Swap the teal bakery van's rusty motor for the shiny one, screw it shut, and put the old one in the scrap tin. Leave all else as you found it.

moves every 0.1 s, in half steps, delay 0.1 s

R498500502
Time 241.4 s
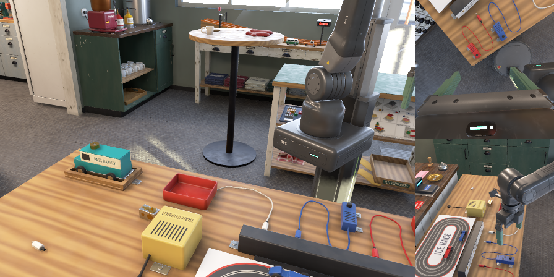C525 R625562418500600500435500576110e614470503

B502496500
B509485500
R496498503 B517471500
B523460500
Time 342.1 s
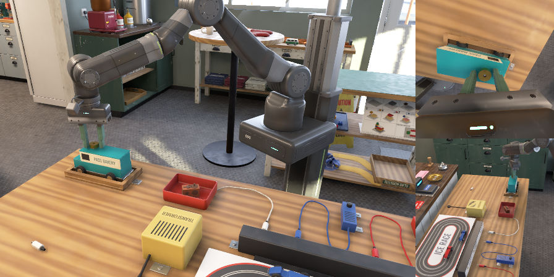C525 R417613471500600500400500491036e496513497

R502498500500388500500
R502498500500388502500
R502498500500390502500
R502498500500390500500
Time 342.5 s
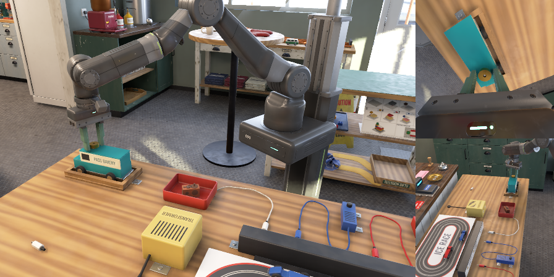C525 R417613471500600500441500419036e496513496

R502498500500400500500
R502498502500442500500
R504498502500482500500
R502498500
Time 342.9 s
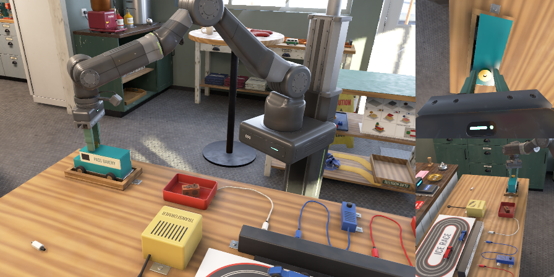C525 R417613472500600500495500400036e496513496

hold
R502498500500500500484
hold
hold
hold
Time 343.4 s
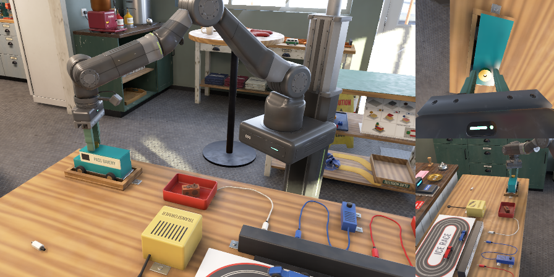C525 R417613471501600500495500400036e496514496

hold
hold
R502498500500510502494
R502500500500552502500
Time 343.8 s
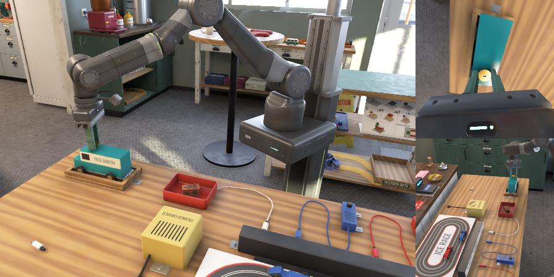C525 R417613471501600500495500400025e496514496

R502500498500592502500
R504500498500608502500
R504500498500610500500
R502500500498610500500
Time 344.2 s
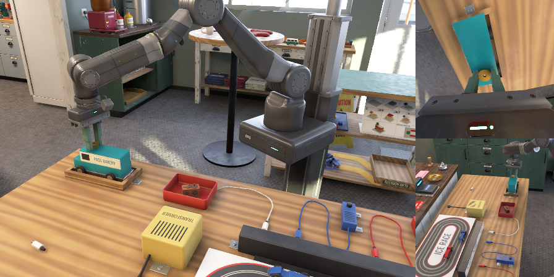C525 R417613471500600501441500419025e497513496

R502500500500610500500
R502500500500610500500
R502500500500610502500
R502500500500612502500
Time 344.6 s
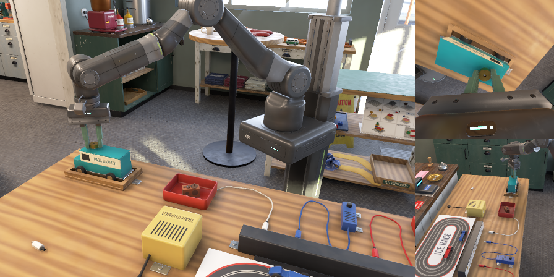C525 R417613471500600500400500490025e496514496

R502500500500612500500
R502500500500610500500
R502500500500610500500
R502500500500610500500
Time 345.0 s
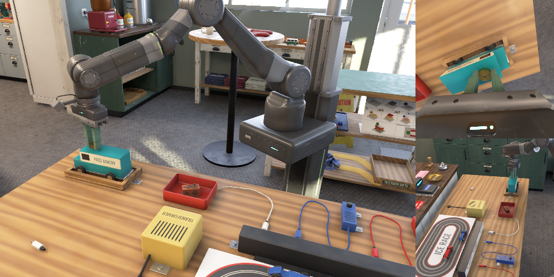C525 R417613471500600500427500568025e496514496

R502500500500610500500
R502500500500612500500
R502500500500612500500
R502500500500610500500
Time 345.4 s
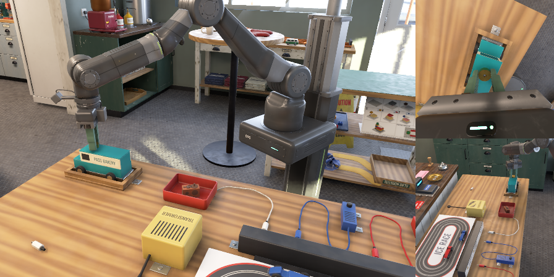C525 R417613471500600500503500600025e496514496

R502500500500610500500
R502500500500610500500
R502500500500610500500
R502502500500612500500
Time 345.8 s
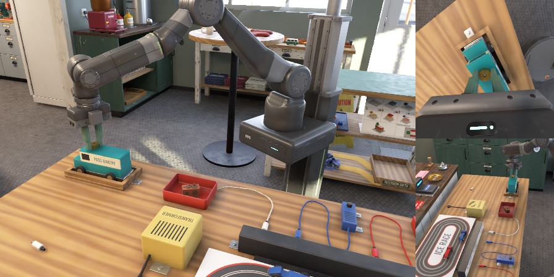C525 R417613471500600500576500565025e496514496

R502502502500612500500
R502502502500610500500
R502502502500610500500
R502502500500610500500
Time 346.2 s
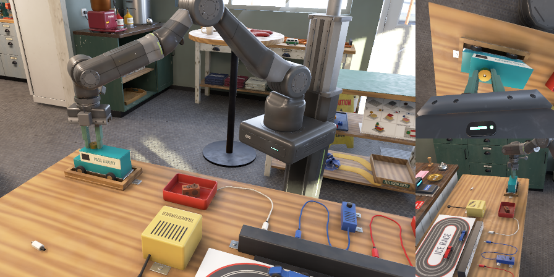C525 R417613471500600500599500486025e496513496

R504502500500600500500
R504502500500560500500
R504502500500520500500
hold
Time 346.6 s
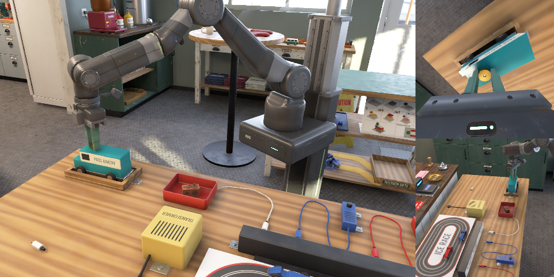C525 R417613471500600500568500427025e497513496

hold
R502498500500500500500
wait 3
R502498500500500500511
hold
hold
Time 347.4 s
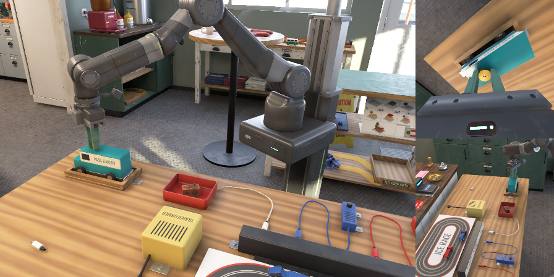C525 R417613471500600500567500425025e497513496

hold
R502498500500494500500
R504498500500456500500
R504500500500414500500
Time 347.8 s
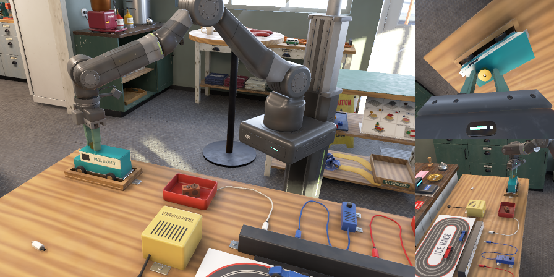C525 R417613471500600500571500430036e496514496

R504500500500394500500
R502498500500390500500
R502496500500388500500
R502496500500388500500
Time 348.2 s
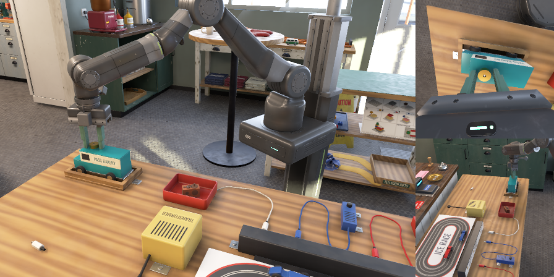C525 R417613471500600500600500502036e496513496

R502498500500390500500
R502498500500390500500
R502498502500390500500
R502498502500390500500
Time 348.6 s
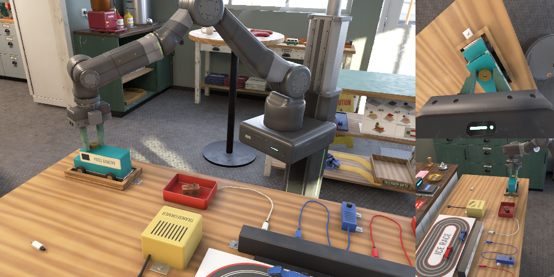C525 R417613471500600500564500576036e496514496

R504498500500390500500
R504498500500390500500
R502498500500390500500
R502498500500390500500
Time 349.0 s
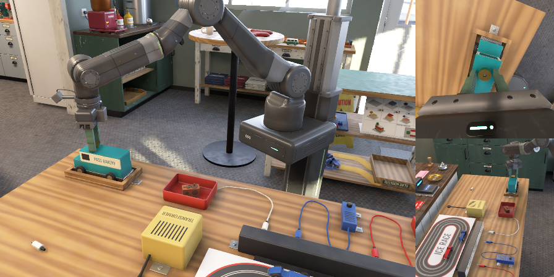C525 R417613471500600500486500599036e497513496

R502498500500388500500
R502498500500388500500
R502498500500390500500
R502498500500390500500
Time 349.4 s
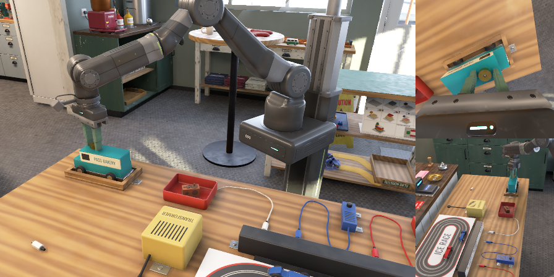C525 R417613471500600500416500555036e496514496

R502498500500390500500
R502498500500390502500
R502498500500390502500
R502498500500390500500
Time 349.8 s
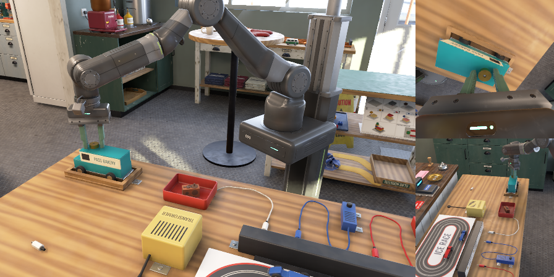C525 R417613471500600500403500474036e497513496

R502500500500390500500
R502500500500388500500
R502498500500388500500
R502498500500396500500
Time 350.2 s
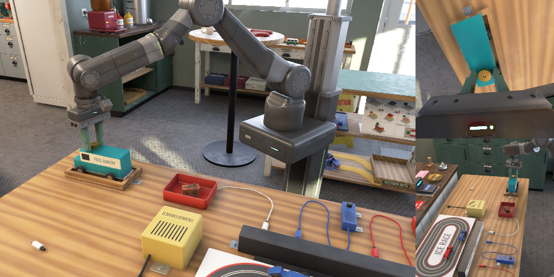C525 R417613471500600500456500410036e496514496

R504498500500432502500
hold
R502496500500496500500
hold
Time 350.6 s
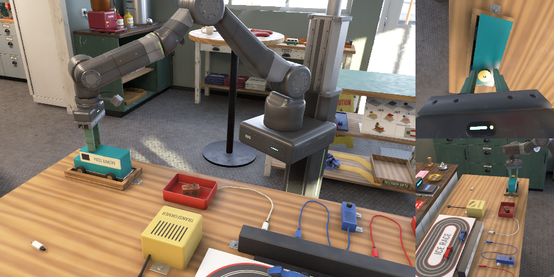C525 R417613471500600500495500400036e497513496

hold
R502498500500500500484
hold
hold
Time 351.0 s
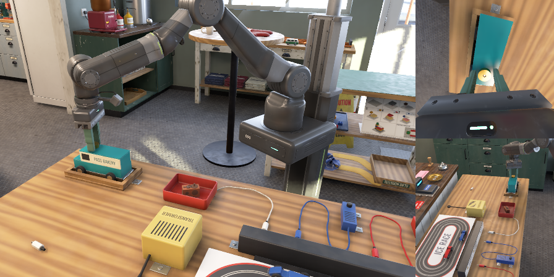C525 R417613471500600500496500400034e497513496

hold
R502500500500506500500
R502500500500544500494
R504502502500586500500
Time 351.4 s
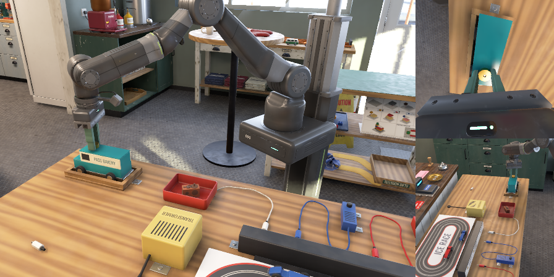C525 R417613471500600500489500401025e497513496

R504502500500606500500
R504502500500610500500
R504504500500610500500
R504504500500610500500
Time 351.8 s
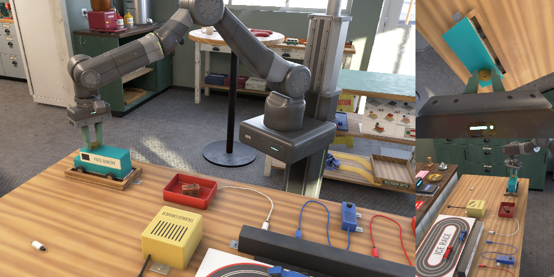C525 R417613471500600500421500438025e497513496

R504504500500612500500
R504504500500612500500
R504504500500610500500
R504504500500610500500
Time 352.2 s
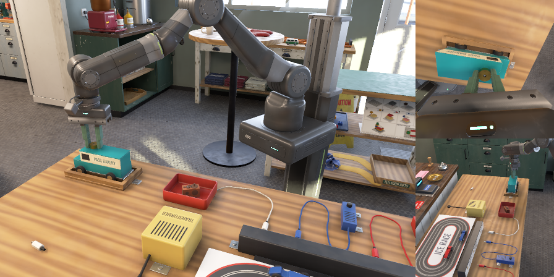C525 R417613471500600500402500518025e497513496

R504504500500612500500
R504504500500612500500
R504504500500610500500
R504504500500610500500
